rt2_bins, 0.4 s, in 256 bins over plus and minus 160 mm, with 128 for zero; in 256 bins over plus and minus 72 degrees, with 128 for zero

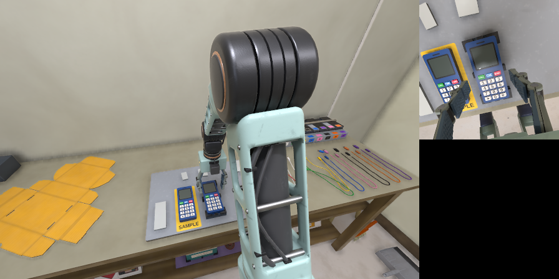R 440 -10 101, 1 0 -100, -3 -100 0, 83. Base. Camera 5 113 659, 79 -21 -57, -25 -97 0

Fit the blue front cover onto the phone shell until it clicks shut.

0 122 128 153 128 129 128 68 128 128 128
